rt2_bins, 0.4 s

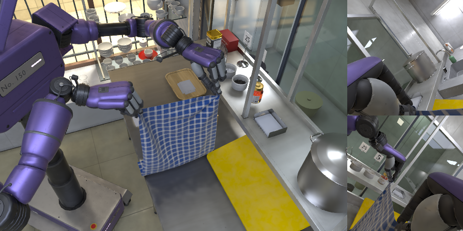R 649 105 554, 43 28 -86, 74 44 51, 0, tips 25 61 218, 30 83 218, 11 79 110, -18 75 98, -39 74 89. L 921 376 558, 54 -14 -83, -81 20 -55, 0, tips 28 -65 219, 29 -88 219, 11 -79 109, -18 -75 97, -39 -73 89. Camera 1171 -641 1476, -29 62 -73, 91 42 -1

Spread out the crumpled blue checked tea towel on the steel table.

0 157 97 84 128 129 118 255 128 128 128 128 128 128 128 128 128 128 128 128 128 128 128 156 96 83 127 128 131 255 128 128 128 128 128 128 128 128 128 128 128 128 128 128 128
